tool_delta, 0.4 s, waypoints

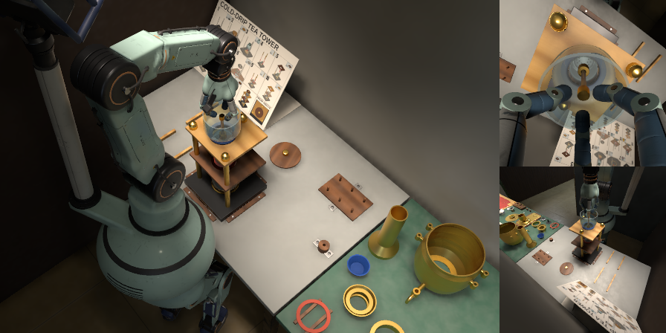R -71 1142 953, 0 100 0, -67 0 74, 28, tips 0 -23 146, 19 11 146, -19 11 146. Base. Camera 2256, 0 83 56, 100 -1 0

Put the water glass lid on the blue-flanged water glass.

R500500491500500500503t500499500i502501500m498501500
